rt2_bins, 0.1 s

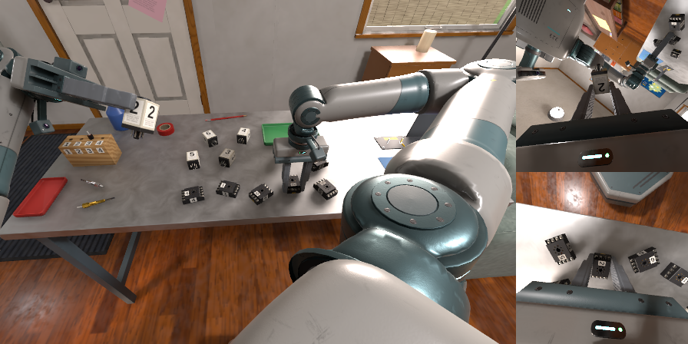R 314 -465 15, 0 0 -100, 70 72 0, 39. L 485 -196 331, -91 -40 -7, 34 -65 -68, 34. Camera 107 -65 524, 46 -53 -71, -76 -65 0

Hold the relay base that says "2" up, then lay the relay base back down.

0 128 128 134 128 128 128 196 128 128 128 128 128 128 207
